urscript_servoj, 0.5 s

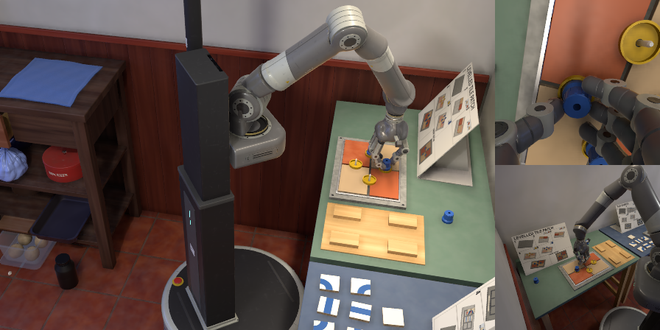R joints 41 40 32 113 -45 42 -155, 539 -129 59, 0 1 -100, -92 39 0, 24, tips 0 -26 176, 30 13 178, 0 22 178, -30 13 178. Torso joints 824. Base. Camera -595 -1475 1390, 31 71 -63, 92 -40 1
servoj([0.7227, 0.7067, 0.5532, 1.9677, -0.7912, 0.7412, -2.7113])
rq_move(214)
set_thumb([0.000, -0.026, 0.176])
set_index([0.030, 0.013, 0.178])
set_middle([0.000, 0.022, 0.178])
set_ring([-0.030, 0.013, 0.178])
set_torso([0.824])
set_base([0.000, 0.000, 0.0000])

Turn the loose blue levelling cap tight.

rq_move(245)
set_thumb([0.000, -0.013, 0.172])
set_index([0.030, 0.005, 0.176])
set_middle([0.000, 0.015, 0.176])
set_ring([-0.030, 0.006, 0.176])
set_base([0.000, 0.000, -0.0002])
